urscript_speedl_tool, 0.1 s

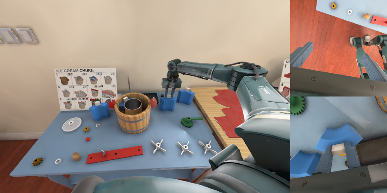R 161 430 547, 0 100 -1, -100 0 -1, 28. L -451 232 93, 0 100 -1, 99 1 11, 110. Base. Head -26 39. Camera 563, 0 63 78, 100 0 0

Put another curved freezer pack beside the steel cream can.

speedl(in_tool([-0.005, 0.005, -0.029, 0.00, 0.00, 0.00]), a=5) # right
rq_move(216) # right
speedl(in_tool([0.000, 0.000, 0.000, 0.00, 0.00, 0.00]), a=5) # left
rq_move(0) # left
set_base([0.000, 0.000, 0.00])
set_head([0.00, 0.00])
